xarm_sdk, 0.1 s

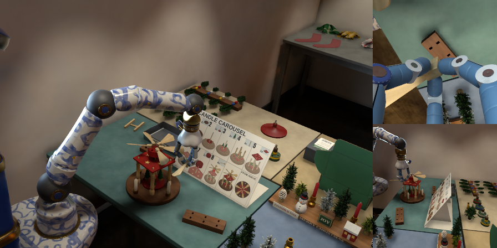R 505 -229 993, 2 0 -100, 65 -76 1, 11, tips 0 -14 145, 11 7 145, -12 7 146. Base. Camera -565 -992 1937, 69 51 -51, 63 -77 9
arm.set_servo_cartesian([504.6, -229.4, 993.1, 179.5, -0.9, 40.2])
arm.set_gripper_position(68)
arm.move_thumb(0.0, -14.1, 145.3)
arm.move_index(11.0, 6.5, 144.6)
arm.move_middle(-12.2, 7.0, 145.5)
base.move(0.0, 0.0, 0.0)

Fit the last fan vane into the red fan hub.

arm.set_servo_cartesian([503.7, -179.4, 1013.9, 179.8, -0.5, 38.2])
arm.set_gripper_position(0)
arm.move_thumb(0.0, -7.6, 142.7)
arm.move_index(5.5, 3.6, 141.9)
arm.move_middle(-5.2, 0.4, 141.4)
base.move(0.1, 0.1, 0.0)
